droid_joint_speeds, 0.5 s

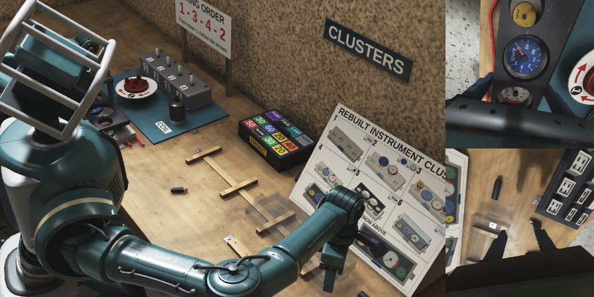R joints 102 51 -104 81 -81 87 -111, 531 -325 117, 1 1 -100, -64 -77 -1, 55. L joints 85 126 -89 111 -88 86 90, 169 588 77, -1 0 -100, 97 25 -1, 101. Torso joints 369. Base. Camera 53 -972 1049, 27 75 -61, 94 -33 0

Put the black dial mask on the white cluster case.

[0.00, 0.00, 0.00, 0.00, 0.00, 0.00, 0.00, 0.50, 0.02, 0.03, -0.04, 0.03, -0.02, -0.07, 0.01, 0.19, 0.000, 0.000, 0.000, 0.000]
